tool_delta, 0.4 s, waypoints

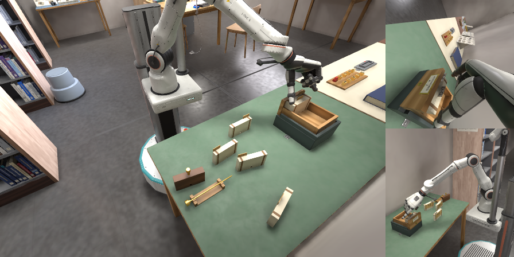R 485 508 713, 30 85 -44, 86 -3 52, 99, tips 21 -16 175, 22 148 176, 9 62 105, -14 57 94, -30 56 84. Base. Camera 1492, -4 70 71, 100 6 0

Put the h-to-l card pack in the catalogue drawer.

R473472455500504500499t500501500i500499500m500500500r500500500l500500500 B500500500
